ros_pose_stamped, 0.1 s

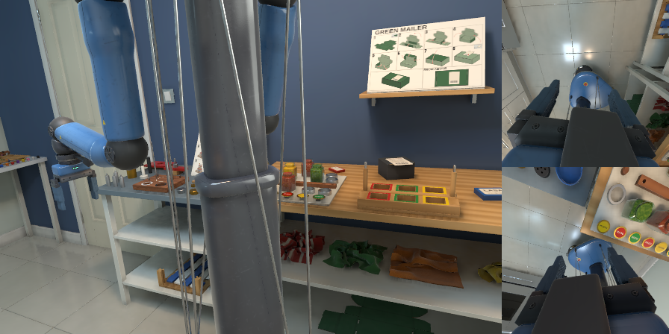R 496 -147 1001, 0 0 -100, -28 -96 0, 81. L 345 375 946, 0 0 -100, 52 -86 0, 94. Base. Camera -803 215 1284, 91 -33 -26, -36 -93 -7
right_pose: {position: {x: 0.4956, y: -0.1467, z: 1.0008}, orientation: {x: -0.990, y: 0.141, z: 0.001, w: 0.002}}
right_gripper: {position: 0.0815}
left_pose: {position: {x: 0.3450, y: 0.3751, z: 0.9456}, orientation: {x: 0.964, y: 0.267, z: 0.000, w: 0.001}}
left_gripper: {position: 0.0940}
base: {forward: 0.0000, left: 0.0000, turn_left: 0.000}

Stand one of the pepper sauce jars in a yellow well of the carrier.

right_pose: {position: {x: 0.4929, y: -0.1816, z: 0.9889}, orientation: {x: -0.985, y: 0.173, z: -0.001, w: 0.001}}
right_gripper: {position: 0.0740}
left_pose: {position: {x: 0.3452, y: 0.3753, z: 0.9454}, orientation: {x: 0.964, y: 0.267, z: 0.000, w: 0.000}}
base: {forward: 0.0000, left: 0.0001, turn_left: 0.000}
